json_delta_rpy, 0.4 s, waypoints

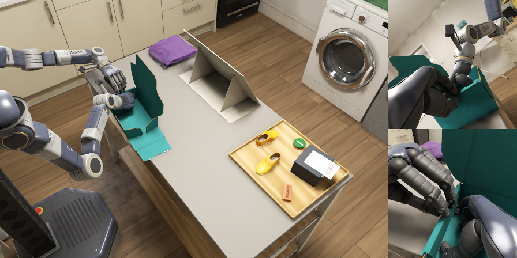R 517 98 12, 2 51 -86, 100 -4 0, 42, tips 15 8 117, 14 86 118, 6 44 74, -10 40 66, -21 39 60. L 512 122 73, 0 -72 -69, 2 69 -72, 4, tips 16 -40 123, 21 -59 125, 4 -61 126, -13 -57 122, -27 -55 109. Base. Camera 142 -994 1111, 38 53 -76, 81 -59 0

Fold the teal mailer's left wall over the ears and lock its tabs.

{"right": {"position": {"x": 2.5, "y": 0.0, "z": -0.8}, "rotation": {"roll": 0.5, "pitch": 0.0, "yaw": 0.6}, "thumb": {"thumb_x": -0.1, "thumb_y": -0.1, "thumb_z": 0.0}, "index": {"index_x": 0.5, "index_y": -0.8, "index_z": 0.1}, "middle": {"middle_x": 0.0, "middle_y": 0.1, "middle_z": -0.1}, "ring": {"ring_x": -0.9, "ring_y": 0.1, "ring_z": -0.7}, "little": {"little_x": 0.2, "little_y": 0.1, "little_z": -0.3}}, "left": {"position": {"x": 2.6, "y": 0.3, "z": -1.3}, "rotation": {"roll": 0.6, "pitch": 0.0, "yaw": 0.0}, "grip": 0.01, "thumb": {"thumb_x": 0.2, "thumb_y": 0.4, "thumb_z": -0.6}, "index": {"index_x": 0.4, "index_y": 4.7, "index_z": -1.5}, "middle": {"middle_x": 0.2, "middle_y": 3.9, "middle_z": -1.1}, "ring": {"ring_x": 0.0, "ring_y": 2.0, "ring_z": -0.9}, "little": {"little_x": -0.1, "little_y": -0.7, "little_z": 0.0}}, "base": {"forward": 0.0, "left": 0.1, "turn_left": 0.0}}
